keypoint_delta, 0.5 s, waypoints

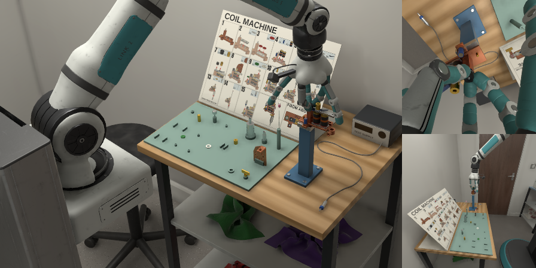R 215 927 1368, 5 100 8, 54 -9 84, 7, tips 0 -11 145, 94 -31 143, 8 8 146, -5 10 146, -90 -29 145. Base. Camera 1162, -4 59 81, 100 6 0

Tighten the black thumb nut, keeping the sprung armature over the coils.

R501498502494500494507499504t500526481i500500500m479482480r514476480l500500500 B500500500
